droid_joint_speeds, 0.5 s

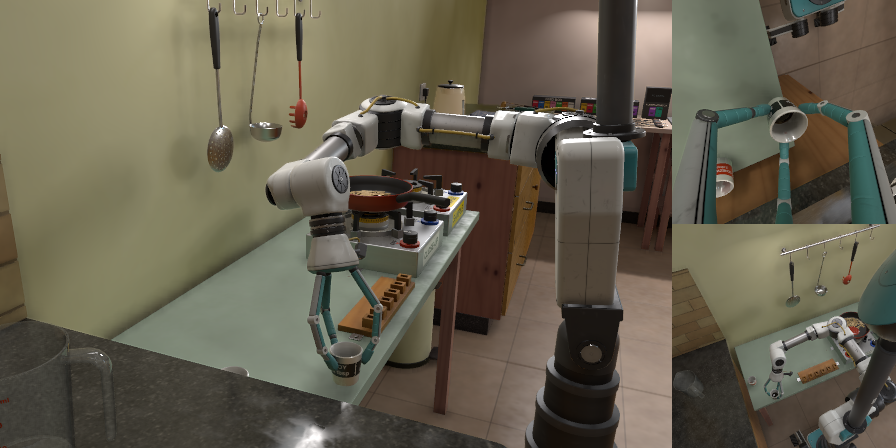R joints 100 9 -102 93 -69 64 126, 385 203 845, -24 28 -93, -60 70 37, 45, tips 0 -28 199, 25 15 199, -25 15 199. Torso joints 264. Camera 142 1017 1357, 29 -90 -31, -95 -31 1

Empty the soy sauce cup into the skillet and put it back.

[0.16, 0.40, 0.06, 0.25, 0.02, 0.21, -0.53, 0.83, 0.000, 0.000, 0.000, 0.000, 0.000, 0.000, 0.000, 0.000, 0.000, -0.002]
